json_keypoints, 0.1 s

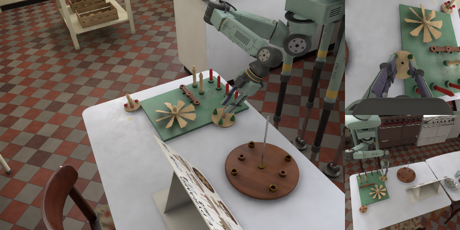R 631 75 87, 52 -25 -82, -11 -97 23, 32. Base. Camera 1193 845 846, -30 -71 -64, -89 46 -9
{"arm": {"points": [568.8, 104.6, 185.1, 634.0, 99.7, 81.2, 628.3, 49.6, 92.8]}, "base": [0.0, 0.0, 0.000]}

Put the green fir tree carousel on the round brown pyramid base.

{"arm": {"points": [573.7, 99.7, 166.3, 638.6, 94.8, 62.2, 632.9, 44.7, 73.8]}}
